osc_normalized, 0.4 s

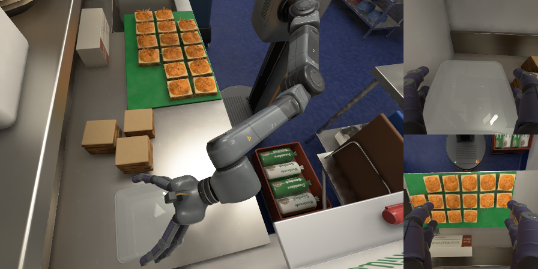R 531 55 372, 0 0 -100, 0 100 0, 151, tips 22 -87 176, 22 87 176, -22 87 176, -22 -87 176. L 767 844 180, 85 4 -53, 5 -100 -1, 151, tips 22 97 171, 22 -96 171, -22 -99 169, -22 99 169. Camera 669 931 731, -15 -47 -87, -98 21 6

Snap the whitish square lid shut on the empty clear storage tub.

[0.001, -0.002, 0.000, 0.000, 0.000, -0.001, -1.00, 0.000, 0.000, 0.000, 0.000, 0.000, 0.000, 0.000, 0.000, 0.000, 0.000, 0.000, 0.000, -0.001, -0.004, 0.086, 0.000, 0.000, -0.001, -1.00, 0.000, 0.000, 0.000, 0.000, 0.000, 0.000, 0.000, 0.010, -0.003, 0.000, -0.017, 0.001]
